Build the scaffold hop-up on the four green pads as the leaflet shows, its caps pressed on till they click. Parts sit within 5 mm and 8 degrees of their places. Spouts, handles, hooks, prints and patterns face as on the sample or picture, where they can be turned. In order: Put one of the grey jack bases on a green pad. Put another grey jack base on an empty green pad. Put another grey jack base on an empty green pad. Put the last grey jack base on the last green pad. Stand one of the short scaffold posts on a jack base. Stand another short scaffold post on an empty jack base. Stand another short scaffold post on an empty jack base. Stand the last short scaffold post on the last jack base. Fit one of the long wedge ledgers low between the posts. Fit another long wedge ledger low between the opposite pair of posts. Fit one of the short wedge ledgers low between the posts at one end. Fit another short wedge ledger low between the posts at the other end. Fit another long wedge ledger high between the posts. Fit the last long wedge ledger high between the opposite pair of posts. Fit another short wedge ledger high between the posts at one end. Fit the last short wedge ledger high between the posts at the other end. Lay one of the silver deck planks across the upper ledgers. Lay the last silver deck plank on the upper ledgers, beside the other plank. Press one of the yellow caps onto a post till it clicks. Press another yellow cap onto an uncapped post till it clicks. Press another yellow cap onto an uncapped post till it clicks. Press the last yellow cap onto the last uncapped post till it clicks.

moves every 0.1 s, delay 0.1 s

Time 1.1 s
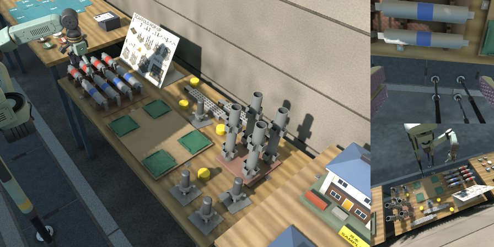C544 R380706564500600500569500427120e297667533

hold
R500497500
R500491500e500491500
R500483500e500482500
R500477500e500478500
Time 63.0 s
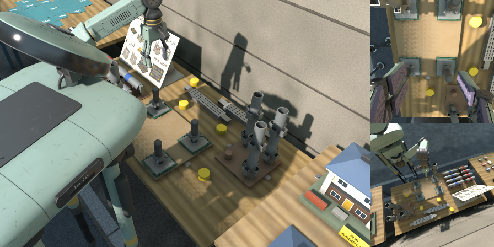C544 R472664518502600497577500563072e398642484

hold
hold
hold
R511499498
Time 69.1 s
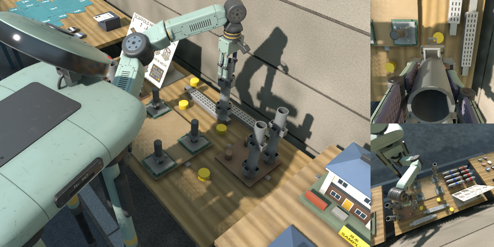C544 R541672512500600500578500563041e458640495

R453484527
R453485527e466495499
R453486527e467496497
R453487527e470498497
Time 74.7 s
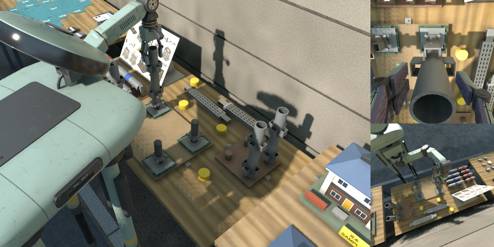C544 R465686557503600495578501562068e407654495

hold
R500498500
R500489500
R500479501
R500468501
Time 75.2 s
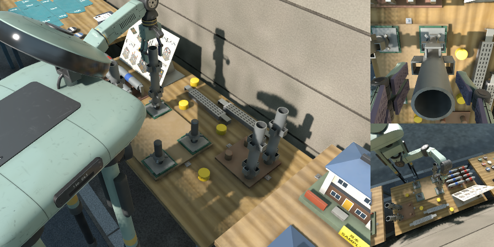C544 R465683557503600495578501562068e408653495

R500463500
R505466496
R512472489501500500504
R522475479
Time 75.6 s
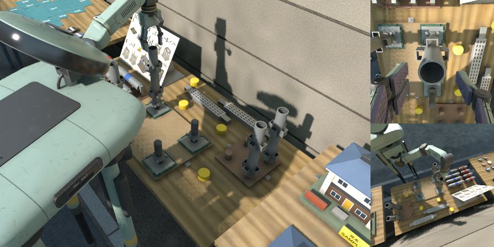C544 R466669556503600496578500562068e414646494

R531477471
R538482468
R540489468500500501500e513488496
R542495468
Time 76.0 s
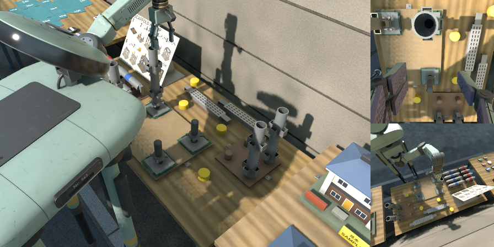C544 R480660544503600497578500562072e418640493

R543499468500500500500
R544503470
R545506471
R545507471500500500500
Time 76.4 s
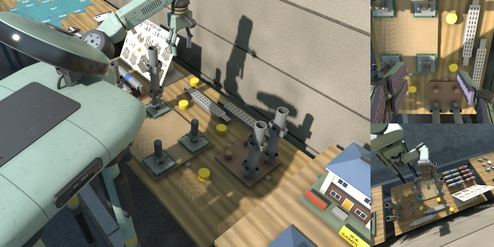C544 R499660531502600497578500563072e425637493

R544507471
R544507472
R544506472
R544506471501500500500
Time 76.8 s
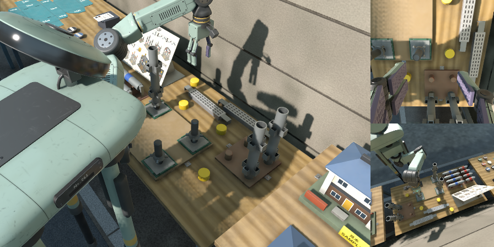C544 R519663518501600497578501563072e436636494

R544507472
R545507471
R545507471e539507499
R544507472e540509498
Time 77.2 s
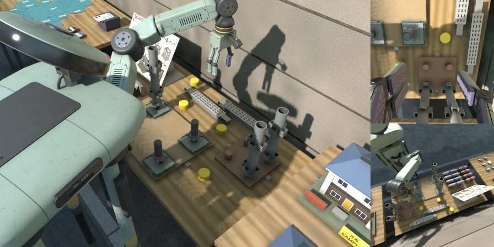C544 R538666506501600498578500563072e452636493

R545508471e542507494
R544508472501500500500
R545508471
R545508471
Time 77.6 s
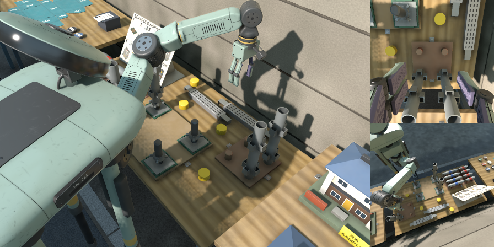C544 R557670494500600499578501563072e470639490

R545509472
R544510472501500500500
R544511472
R543512473
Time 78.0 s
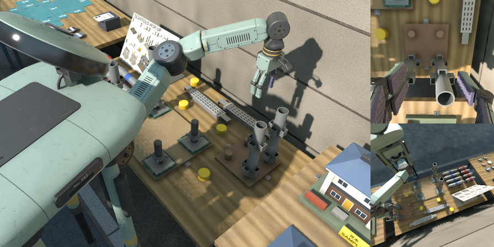C544 R576674481499600499578501563072e489641482

R539513476
R531512481501500499500
R522509487
R511505494
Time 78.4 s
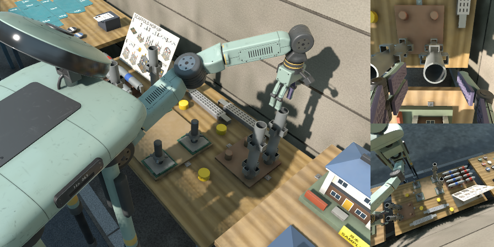C544 R592679471499600500578500563072e505645469

hold
hold
hold
R500508500
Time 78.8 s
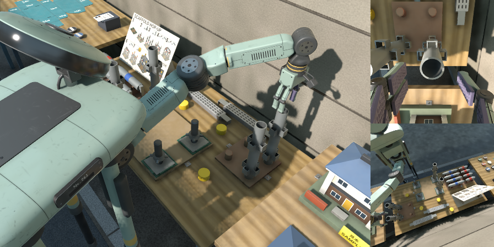C544 R593680471500600500578500563072e508646467

R500517500500499500500
R499526500
R500530500
R500532500
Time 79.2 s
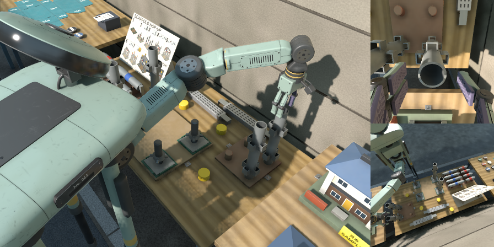C544 R593688470500600500577500563072e506649471

R500530500
R500524500
R500516500500500500460
R500511500500500500460
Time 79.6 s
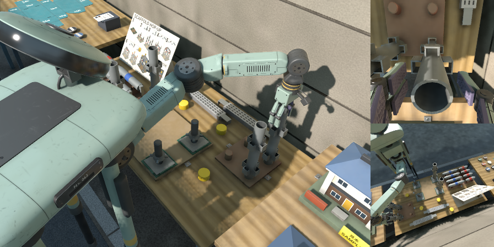C544 R593700470500600500577500563071e505655476

R500505500500500500460
R500502500500500500460
R500500500500500500460
R500500500500500500460
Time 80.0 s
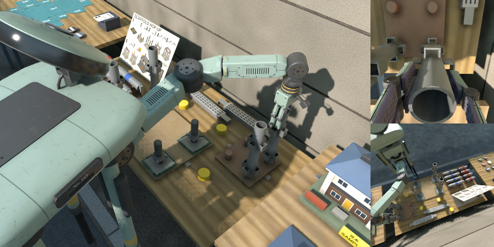C544 R593702470500600500577500563044e504655476

R500500500500500500460
R500500500500500500490
R500500500500500500490
R500500500500500500490
